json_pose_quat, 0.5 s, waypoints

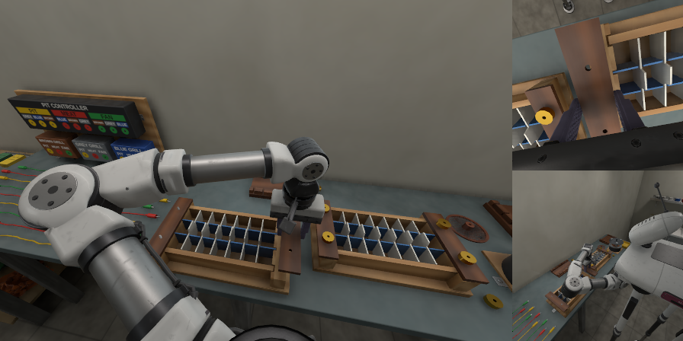R 551 -17 982, 0 0 -100, -2 100 0, 47. Base. Camera 254 16 1409, 77 15 -63, 19 -98 0
{"arm": {"position": [0.551, -0.017, 0.982], "rotation": [0.001, 0.009, -1.000, 0.000], "gripper": 0.047}, "base": [0.000, 0.000, 0.000]}

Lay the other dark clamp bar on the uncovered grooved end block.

{"arm": {"position": [0.551, 0.001, 0.960], "rotation": [0.001, 0.009, -1.000, -0.002], "gripper": 0.037}}
